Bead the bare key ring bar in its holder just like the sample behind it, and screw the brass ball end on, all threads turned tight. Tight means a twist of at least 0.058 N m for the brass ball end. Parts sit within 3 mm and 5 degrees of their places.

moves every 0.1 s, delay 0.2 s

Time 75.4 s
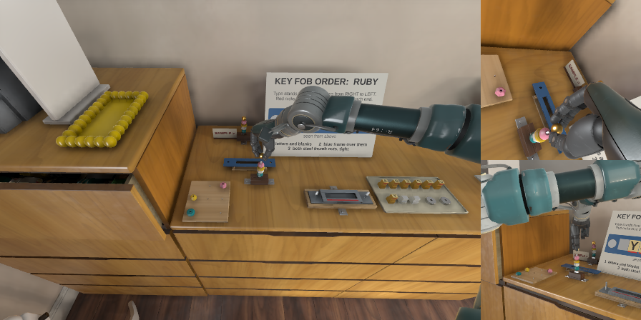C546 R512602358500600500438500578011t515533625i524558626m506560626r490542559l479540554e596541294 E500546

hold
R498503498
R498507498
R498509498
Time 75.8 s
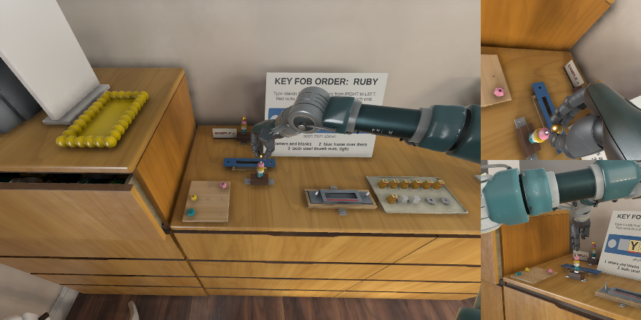C546 R512602358500600500438500578011t515533625i524558626m506560626r490542559l479540554e596541294 E500546

R499507498
R499504498
R499503498
R498502499
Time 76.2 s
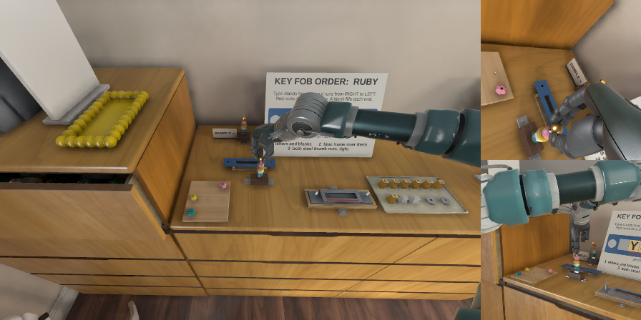C546 R512605358500600500438500578011t515533625i524558626m506560626r490542559l479540554e596542295 E500546

R498502499
R498502499
hold
hold
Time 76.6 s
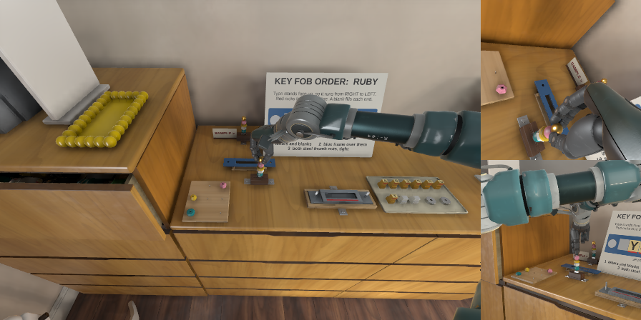C546 R511606358500600500438500578011t515533625i524558626m506560626r490542559l479540554e596543295 E500546

hold
R499500498500504500500t500508498i499496499m499495498l500501500
R499501498500509500500t501511497i499495498m499494497r500500499l500501499
R499502498500517500500r500501498l500501498
R499502499500526500500
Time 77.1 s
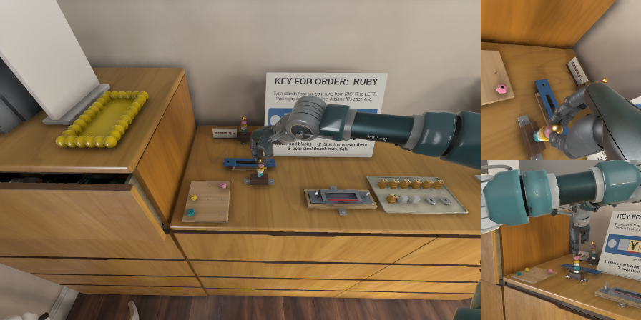C546 R511607358500600500439500580010t515533625i524558626m506560626r490542559l478540554e595543295 E500546

R498501499499539499500r499501498l500501498
R498501499499550499500
R498501499500557500500
R498501499501560500500
